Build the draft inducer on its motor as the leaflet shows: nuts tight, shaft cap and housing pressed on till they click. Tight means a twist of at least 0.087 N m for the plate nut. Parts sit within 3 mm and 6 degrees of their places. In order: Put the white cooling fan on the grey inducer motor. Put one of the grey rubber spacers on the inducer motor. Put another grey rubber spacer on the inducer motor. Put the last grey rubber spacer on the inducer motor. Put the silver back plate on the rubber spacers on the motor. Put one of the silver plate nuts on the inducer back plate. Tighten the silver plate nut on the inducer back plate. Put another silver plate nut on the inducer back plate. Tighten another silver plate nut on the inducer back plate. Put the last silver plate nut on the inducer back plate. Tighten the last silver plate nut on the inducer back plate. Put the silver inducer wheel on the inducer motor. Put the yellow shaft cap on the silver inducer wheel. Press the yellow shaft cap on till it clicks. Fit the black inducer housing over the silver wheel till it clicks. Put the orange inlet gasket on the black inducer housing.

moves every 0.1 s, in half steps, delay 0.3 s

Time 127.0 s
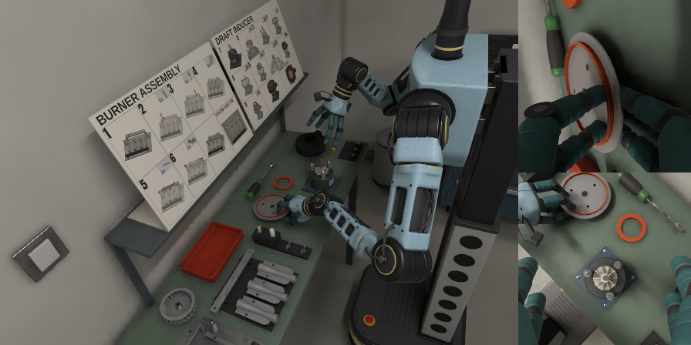C538 R530663502453587484469500595112t519434631i519566631m481566631r481435631e601665546 L490713465439557555542582461000t519511629i519497629m481496629r481510630e549659366

L503486498516500516500
L503478498520500522500
L506470498526500530500
L506462498530500535500e600534511
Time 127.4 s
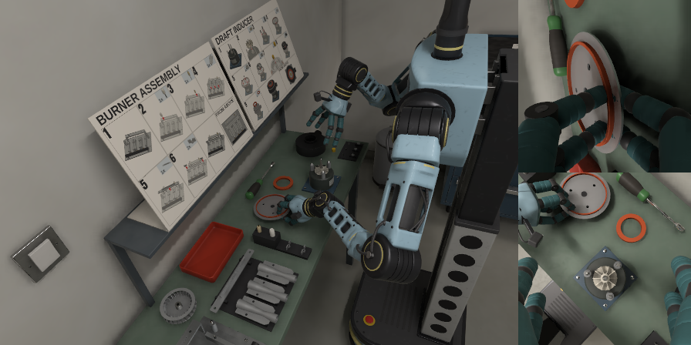C538 R529663502453587484469500595112t519434631i519566631m481566631r481435631e601665546 L490712465437554556540584464000t519511629i519498628m481497628r481510630e547657365

L506450498534500538500i500524483e614538520
L510442498532500539500e604530523
L536432506524500527500e596518516
L565424520514502517500e583504508
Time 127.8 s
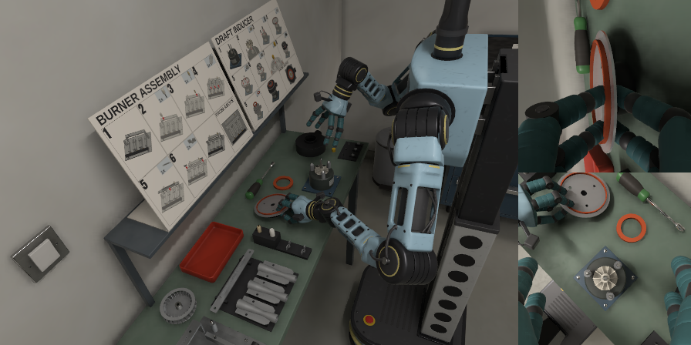C538 R530663502453587484469500595112t519434631i519566631m481566631r481435631e601665546 L490707465430535563526594477000t519510629i519498628m481497629r481509629e560661366

L593422532e574496502
L609426541e566492500
L618436547
L622444552501502502500
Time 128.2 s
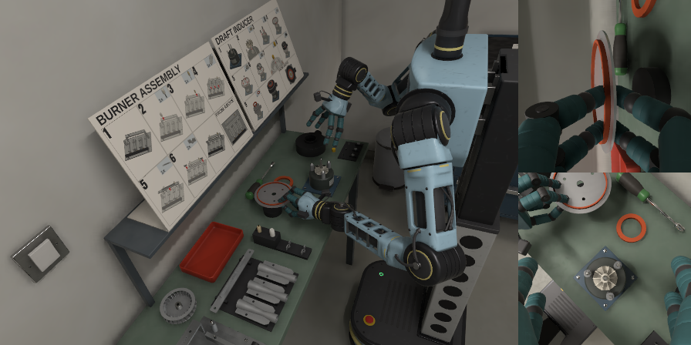C538 R529663502453587484469500595112t519434631i519566631m481566631r481435631e601665546 L496697466427517566513598489000t519510629i519498628m481497629r481509629e574663367

L617454555
L611462557
L600472559
L588482560501500502500
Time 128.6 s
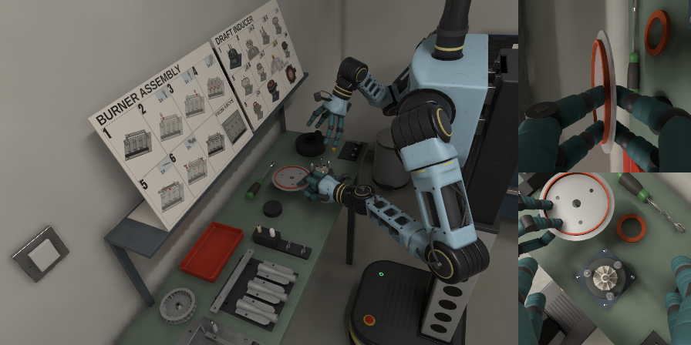C538 R530663502453587484469500595112t519434631i519566631m481566631r481435631e601665546 L514687473427517567512599489000t519510629i519498628m481497629r481509629e584662368

L571490560
L557496560501498502500
L543500555
L533502550501498502500
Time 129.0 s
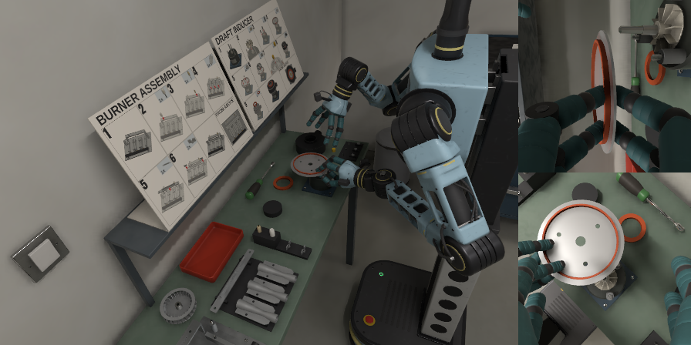C538 R530663502453587484469500595112t519434631i519566631m481566631r481435631e601665546 L529683483427516567512599489000t519510629i519498628m481497629r481509629e593663375

L524504537i500524484
L516504526
L509506513
L506506505
